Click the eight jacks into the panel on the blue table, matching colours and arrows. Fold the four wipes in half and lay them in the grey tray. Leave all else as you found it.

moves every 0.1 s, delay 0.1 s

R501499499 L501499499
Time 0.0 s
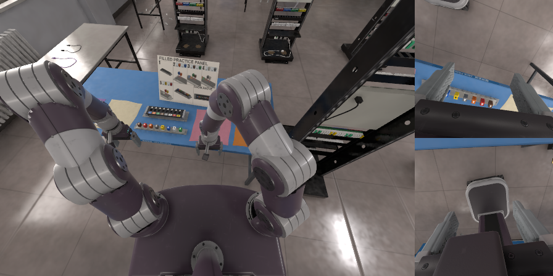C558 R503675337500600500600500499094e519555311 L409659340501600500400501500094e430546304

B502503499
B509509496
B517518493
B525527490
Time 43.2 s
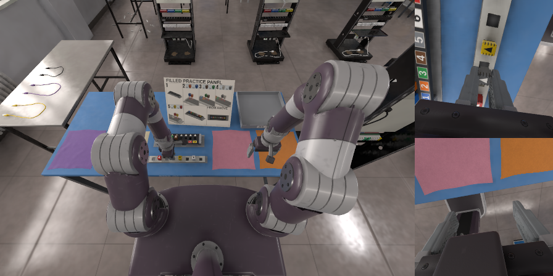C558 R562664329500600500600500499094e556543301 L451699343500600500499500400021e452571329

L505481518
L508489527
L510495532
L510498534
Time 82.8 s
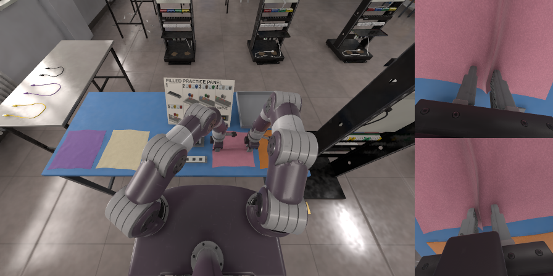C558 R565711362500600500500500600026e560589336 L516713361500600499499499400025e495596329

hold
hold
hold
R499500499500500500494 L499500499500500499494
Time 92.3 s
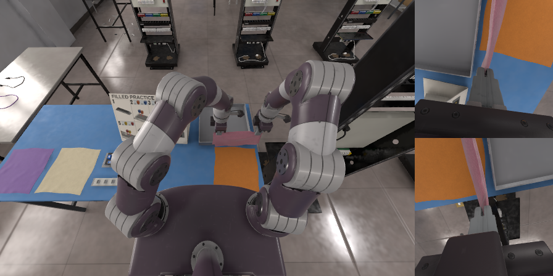C558 R564662360500600506500494600003e556551314 L516664359500600506499506400002e486558314

R493499517509500500500 L494499517509500500500
R493499519509500500500 L493499519509500500500
R492499522509500500500 L492499522509500500500
R492499524509500500500 L491499524509500500500
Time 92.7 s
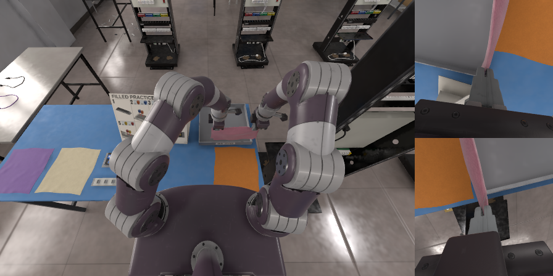C558 R562662367500599517500483599003e555552315 L513664366500599517499517402002e486559314

R491499526509500500500 L491499526509500500500
R490500528509500500500 L491500528509500500500
R491501530509500500500 L490500530509500500500
R492501531510500500500 L491501531509500500500
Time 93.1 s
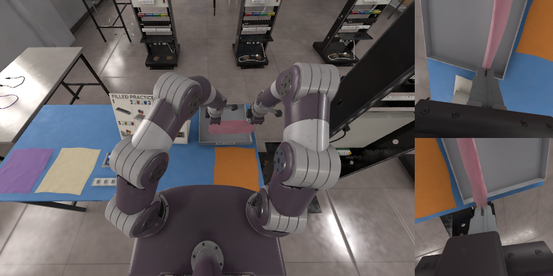C559 R558663381500595531500469595003e553556319 L510665380500595531499531405002e483562318

R492502532510500500500 L491502533509500500500
R492503533509500500500 L492503534509500500500
R493504534509500500500 L493504534509499500500
R494505534509500500500 L494505534510499500500
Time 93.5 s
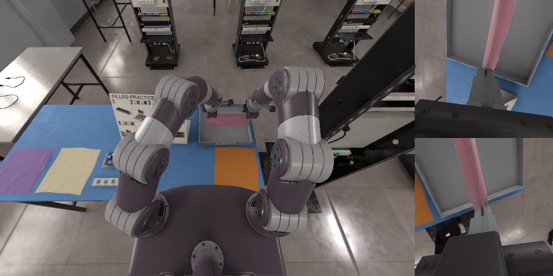C559 R555665395500590543500457590003e551562325 L507666395500591542500542409002e482569324

R495506534510500499500 L495506534510500501500
R495507533510500499500 L495507534509500500500
R496508532509500500500 L496508533509500500500
R497509531509500500500 L497508532510500500500
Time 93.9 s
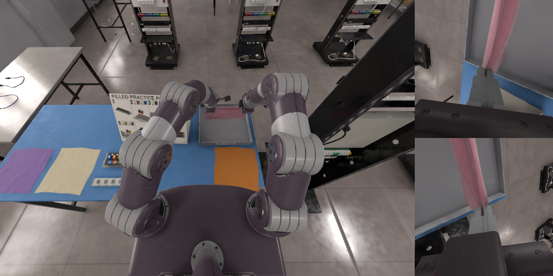C559 R553668410500584554500446584003e550572330 L505670410500584554500554416002e482579329

R498509529510500500500 L498509530510500500500
R499509528510500500500 L499509528509500500500
R499508526509500500500 L499508526509500500500
R499508525509500500500 L499507525510500500500
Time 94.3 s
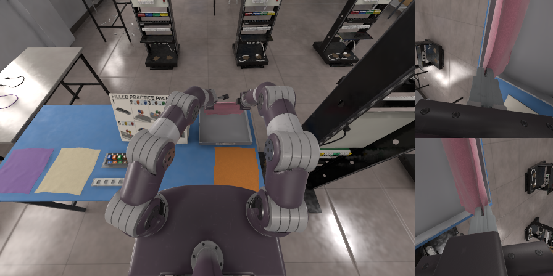C559 R553673423500576564500436576003e550586332 L504674423500577564500564423002e482592333

R499507523510500500500 L499507523510500500500
R499506520510500500500 L499507521509500500500
R499505517509500500500 L499505517509500500500
R499505514509499500500 L499504515510499500500
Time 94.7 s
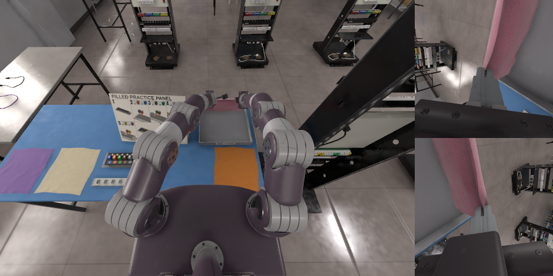C559 R553676433500568574500426568003e550602331 L505678433500568573500573432002e481605334

R499504512509499500500 L499504513510499500500
R499502509509500500500 L499503509509500500500
L499501504e497526494
L499499500502500500500e498514497
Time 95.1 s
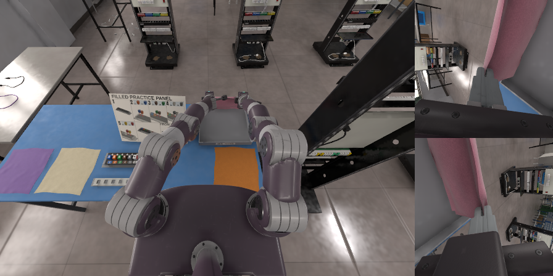C559 R552678438500559581500419559003e550615328 L504680438500559581500581441002e480618332

R499498499501500500500
L499498499501500500500
R500499499
hold
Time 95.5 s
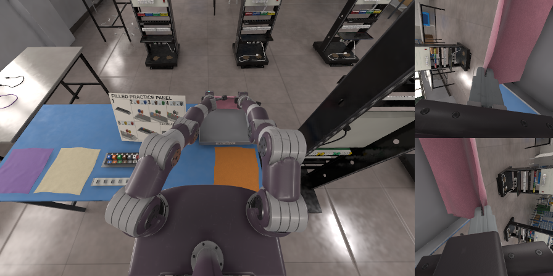C559 R552677439500558582500418558003e550615328 L504679439500558582500582442002e480618332

hold
hold
R500498498 L499498497
L498498497
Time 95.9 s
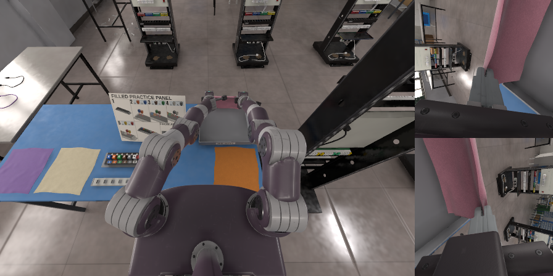C559 R552677439499558582500418558003e550615328 L504679438500558582500582442002e480618331

hold
hold
hold
L499499498
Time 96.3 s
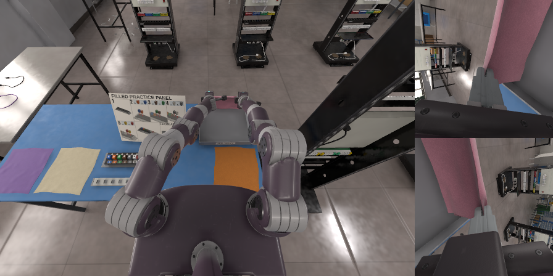C559 R552677438499558582500418558003e550615328 L504679438500558582500582442002e480618331

hold
hold
hold
hold
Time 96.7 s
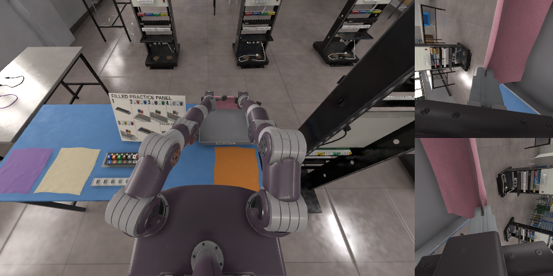C559 R552677438499558582500418558003e550615328 L504679438500558582500582442002e480618331

hold
hold
hold
hold
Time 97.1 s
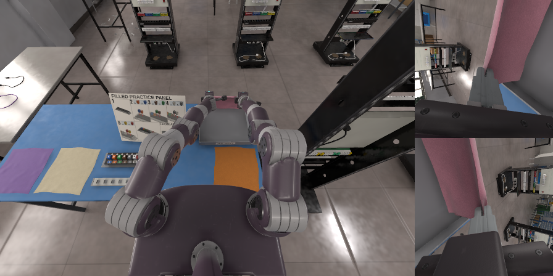C559 R552677438499558582500418558003e550615328 L504679438500558582500582442002e480618331

hold
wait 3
R500502497499500500500 L499502497499500500500
R500506496498500500500 L499506496498500500500
R500508495498500500500 L499508496498500500500
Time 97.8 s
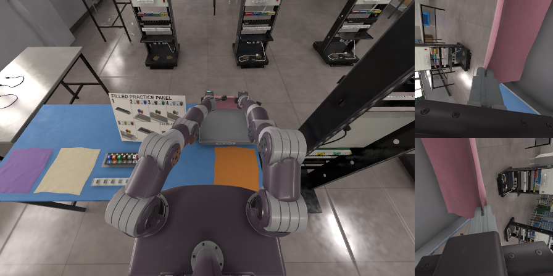C559 R553678438499559581500419559003e550615328 L504680438500559581500581441002e480618332

R500510495498500499500 L499510495498500500500
R500511493498500499500 L499511493497500500500
R499511492498501500500 L499511491497500500500
R499510489497501500500 L499510489498500500500
